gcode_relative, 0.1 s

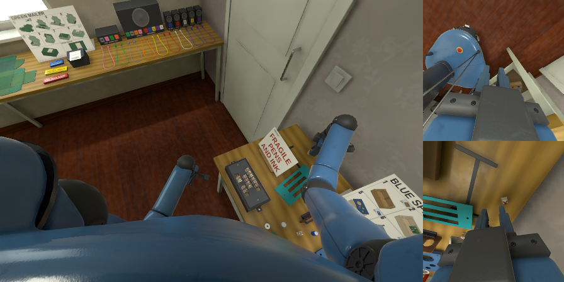R 565 -429 839, -1 0 -100, 92 -39 -1, 26. L 356 167 697, 0 0 -100, 93 -36 0, 20. Base. Camera 97 11 1586, 50 9 -86, 17 -98 0

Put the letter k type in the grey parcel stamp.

T1 G91 G1 X6.0 Y-1.2 Z-5.6 A0.0 B0.2 C0.5 S26.2
